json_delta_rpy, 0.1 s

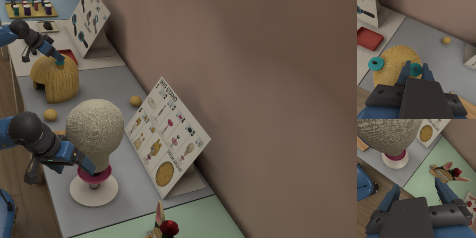R 551 -391 1050, 47 23 -85, 84 -42 35, 94. L 462 370 976, 61 36 -71, 51 -86 0, 32. Base. Camera 582 -1152 1826, 24 76 -60, 97 -19 15

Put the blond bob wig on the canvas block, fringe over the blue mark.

{"left": {"position": {"x": 0.4, "y": 1.0, "z": -0.4}}}
